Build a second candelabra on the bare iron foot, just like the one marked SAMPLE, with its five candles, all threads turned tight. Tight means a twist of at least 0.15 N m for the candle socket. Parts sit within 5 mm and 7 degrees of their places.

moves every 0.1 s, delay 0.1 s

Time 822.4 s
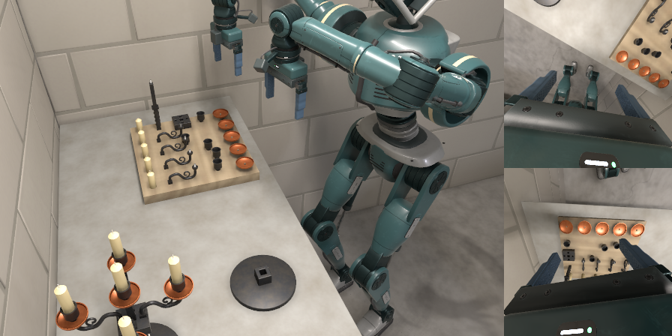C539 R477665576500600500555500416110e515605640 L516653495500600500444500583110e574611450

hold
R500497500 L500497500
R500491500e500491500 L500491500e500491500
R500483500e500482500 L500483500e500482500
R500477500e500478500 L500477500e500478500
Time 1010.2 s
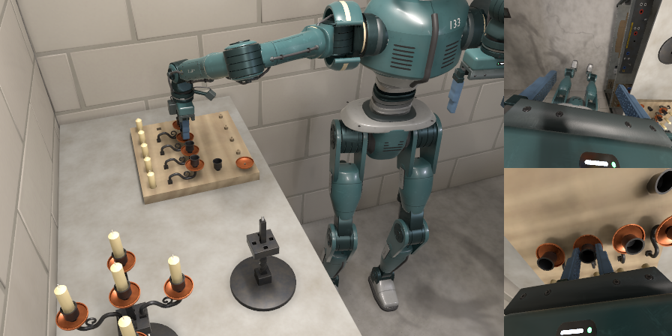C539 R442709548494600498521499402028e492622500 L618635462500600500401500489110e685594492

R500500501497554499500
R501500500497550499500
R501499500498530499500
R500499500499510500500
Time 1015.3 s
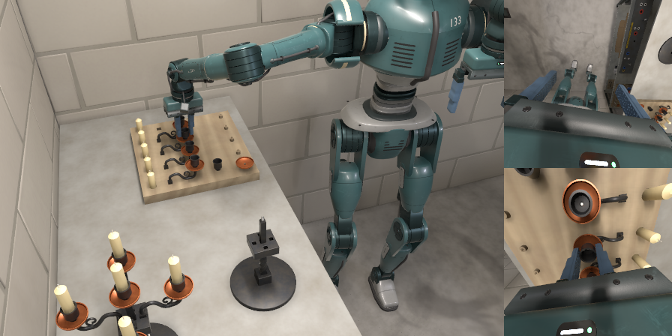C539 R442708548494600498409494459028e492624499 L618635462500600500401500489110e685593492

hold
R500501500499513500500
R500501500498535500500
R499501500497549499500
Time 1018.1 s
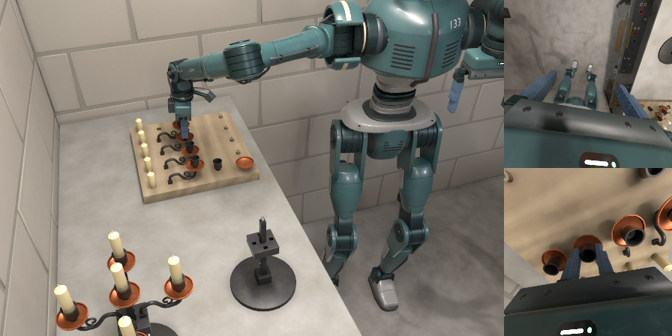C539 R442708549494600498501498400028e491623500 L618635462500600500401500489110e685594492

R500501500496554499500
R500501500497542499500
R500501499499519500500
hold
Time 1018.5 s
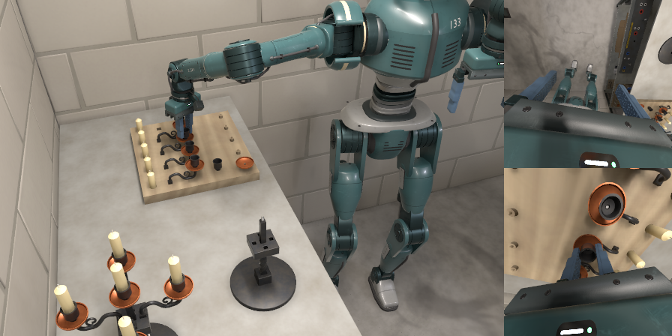C539 R442708549494600498438494422028e491622500 L618635462500600500401500489110e685594492

hold
R500501500499500500500
hold
hold
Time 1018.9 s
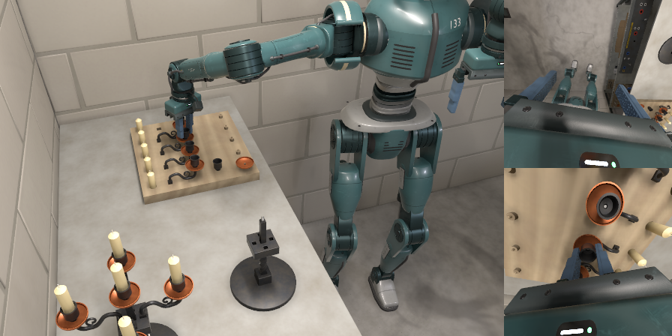C539 R442708549493600498437494423028e492622500 L618635462500600500401500489110e685594492

R500502499501475500510
R500502499503451500500e500505499
R500501500503443501500
R500501500503443502500
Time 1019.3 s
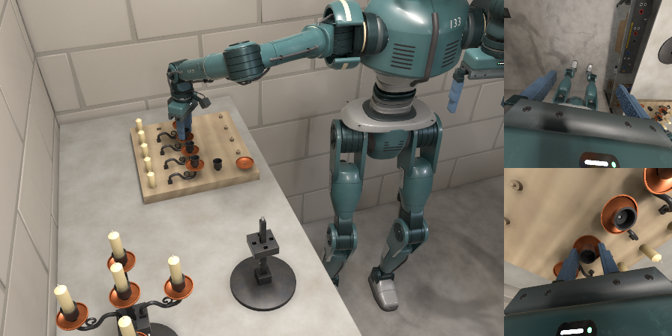C539 R442709548495600498479497402038e491623500 L618635462500600500401500489110e685593492

R500500500503444502500
R500500500503443501500
R500500500503443501500
R500500500503444502500
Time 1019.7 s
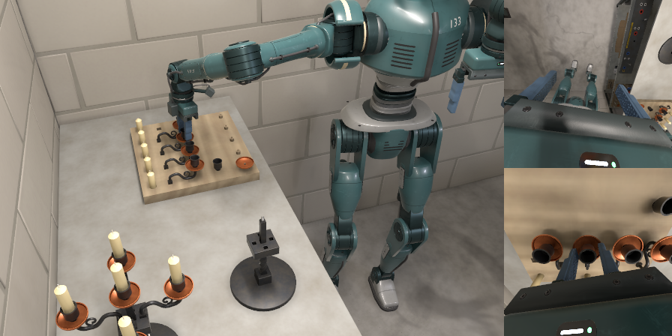C539 R442709548495600497561501421038e491623500 L618635462500600500401500489110e685593492

R500500500503443502500
R500500500503442502500
R500500500503443502500
R500500500504444502500
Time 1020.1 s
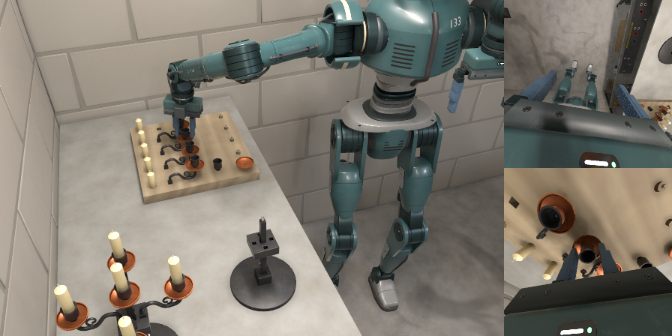C539 R442709548494600497600506497038e491622500 L618635462500600500401500489110e685593492

R500500500504444502500
R500500500503448501500e500502500
R500500500502468500500
R500500500501489500500
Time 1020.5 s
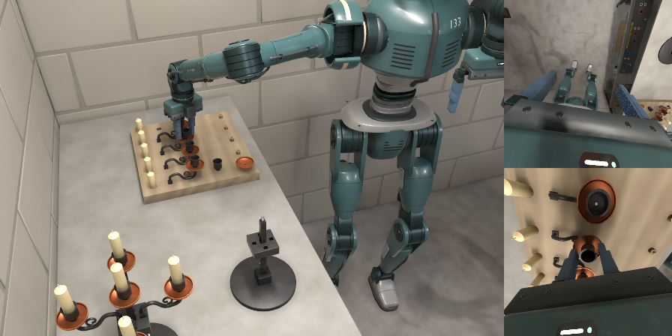C539 R442709548494600498573506569038e491622500 L618635462500600500401500489110e685593492

hold
hold
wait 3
R500501500
hold
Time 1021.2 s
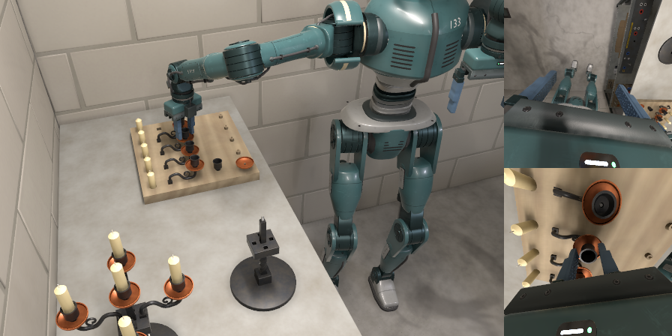C539 R442709548494600498570505572038e491623500 L618635462500600500401500489110e685594492

hold
hold
R500500500500500500462
hold
hold
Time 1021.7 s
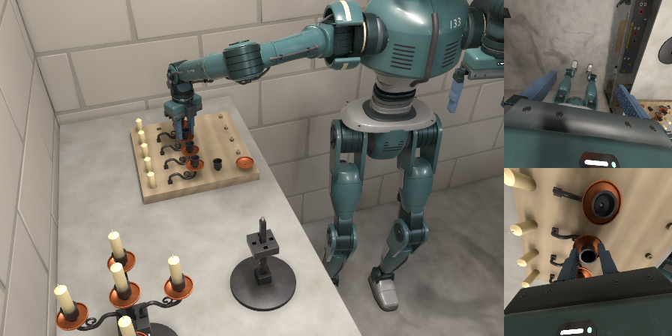C539 R442709548494600498570505572031e491623500 L618635462500600500401500489110e685594492

hold
hold
hold
R500499500499511500500
R499498501498532500500
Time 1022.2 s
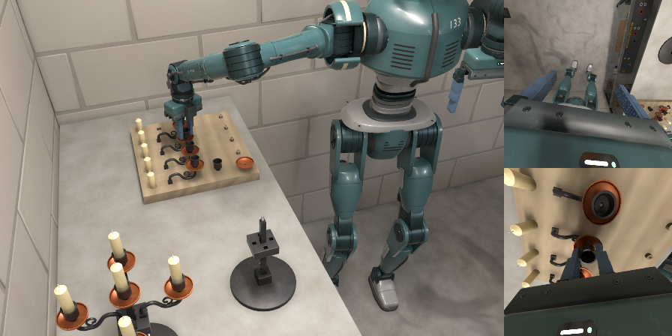C539 R442709548494600498571506570028e491623500 L618635462500600500401500489110e685594492

R499498501497547499500
R500498501497550499500
R500499501497551499500
R500499500497552499500
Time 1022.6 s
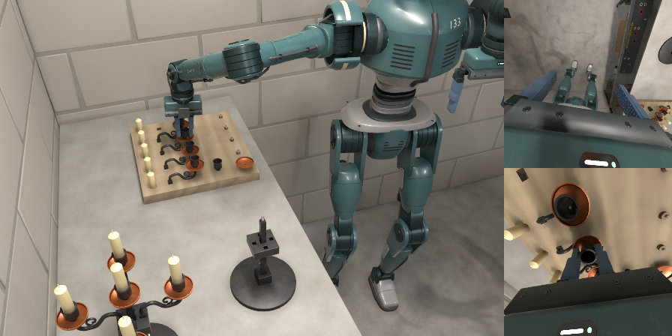C539 R442709548494600497599506508028e491622500 L618635462500600500401500489110e685594492

R500499500497543499500
R500499500498529499500
R500499500499520499500
R500500500499517500500
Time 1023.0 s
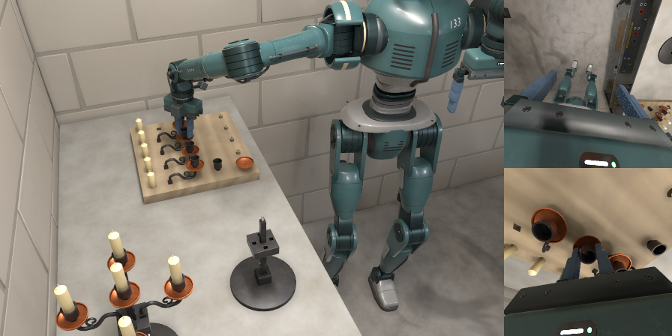C539 R442709548494600497588504453028e491622501 L618635462500600500401500489110e685594492

R500500500499517500500
R500499500499517500500
R500499500499517499500
R500499500499520499500
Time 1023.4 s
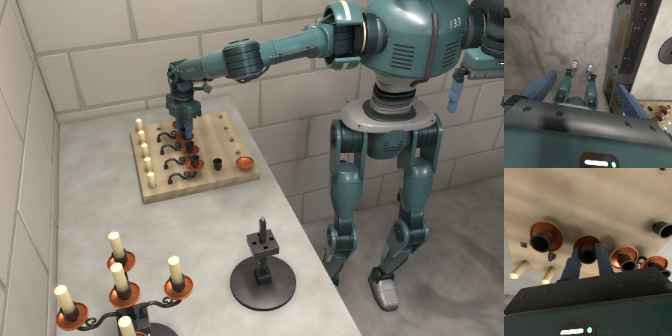C539 R442709548494600497573502432028e491622500 L618635462500600500401500489110e685594492

R500500501499522500500
R500500501499522500500
R500499500499523499500
R500499500499523499500
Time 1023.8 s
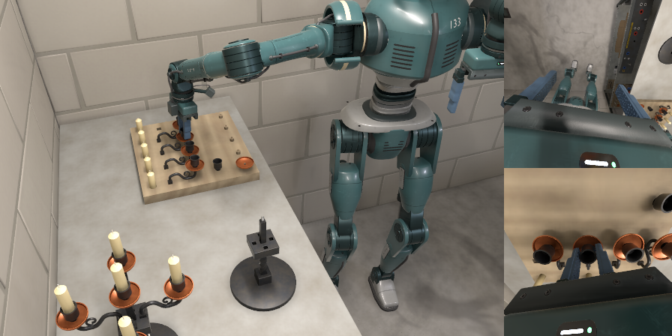C539 R442709548494600497546500411028e491622501 L618635462500600500401500489110e685594492

R500499501499523500500
R500499501499522500500e501503498
R500499501499519499500
R500500500499513499500
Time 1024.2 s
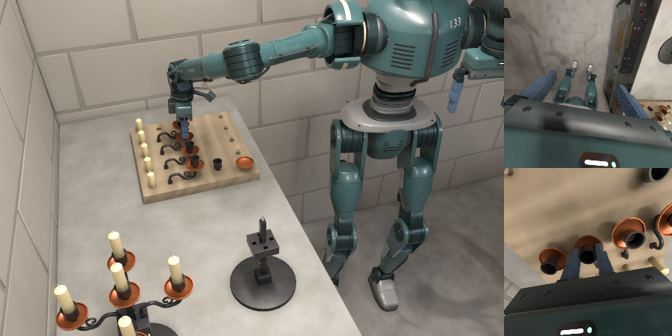C539 R442709548494600497515498401028e491623500 L618635462500600500401500489110e685593492

R500500500500510500500
R500500500500508500500
R500500500500507500500
R500500500499507500500
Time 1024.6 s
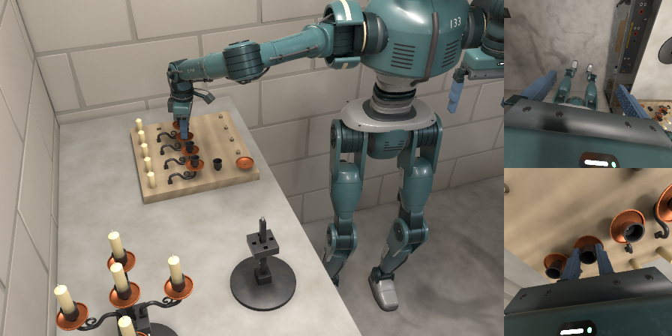C539 R442709549494600497500497400028e491623500 L618635462500600500401500489110e685593492

R500500500499511500500
R500500500499518499500
R500500500499522499500
R499500500499523500500
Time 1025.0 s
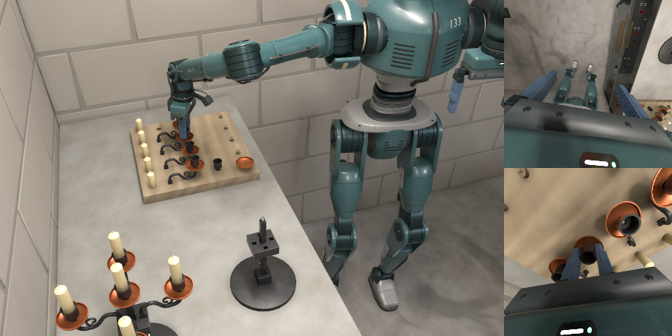C539 R442709548494600497479496402028e491623500 L618635462500600500401500489110e685593492

R500500500500494500500
hold
hold
hold
